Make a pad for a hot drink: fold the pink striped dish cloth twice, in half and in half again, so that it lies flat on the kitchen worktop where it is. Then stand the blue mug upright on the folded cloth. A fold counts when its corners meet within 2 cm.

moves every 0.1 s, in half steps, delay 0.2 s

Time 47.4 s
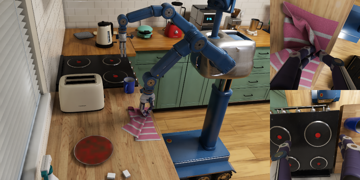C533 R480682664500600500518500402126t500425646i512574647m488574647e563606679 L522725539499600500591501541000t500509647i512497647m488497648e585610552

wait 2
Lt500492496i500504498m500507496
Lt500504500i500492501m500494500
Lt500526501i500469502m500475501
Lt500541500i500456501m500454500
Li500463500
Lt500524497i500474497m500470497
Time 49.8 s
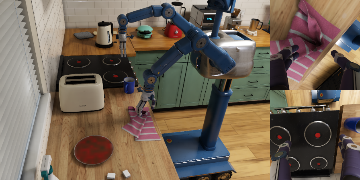C533 R480682664500600500518500402126t500425646i512574647m488574647e563606679 L522719539500600500566500575088t500553646i512448646m488448647e588606552

L487476476500412498500
L482480471500414498500
L479484466500412500500
L479488466498414500500
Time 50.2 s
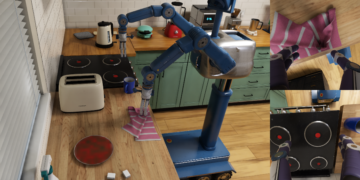C533 R480682664500600500518500402126t500425646i512574647m488574647e563606679 L519714536500600500519500598088t500553646i512448646m488448647e588607551

L483492465498416498500
L483492465498414498500
L483496465498412498500
L480500463498412500500
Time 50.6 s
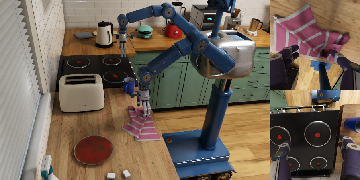C533 R480682664500600500518500402126t500425646i512574647m488574647e563606679 L514712529501600500458500591088t500553646i512448646m488448647e586611549

L480502463498412500500
L484508462498414498500
L489516466499416496500
L495524475499422496500
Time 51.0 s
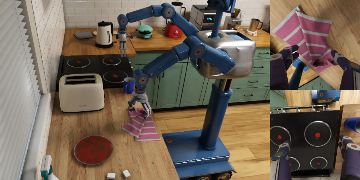C533 R480682664500600500518500402126t500425646i512574647m488574647e563606679 L508712520502600501409501542088t500553646i512448646m488448647e581621545

L499530484497434496500
L507542494499460496500
L513550502501484496500
L518538507
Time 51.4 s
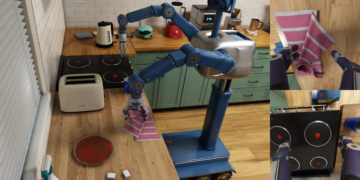C533 R480682664500600500518500402126t500425646i512574647m488574647e563606679 L504716515503600501400503496088t500553646i512448646m488448647e578629544

hold
hold
L531512512501500494500
hold
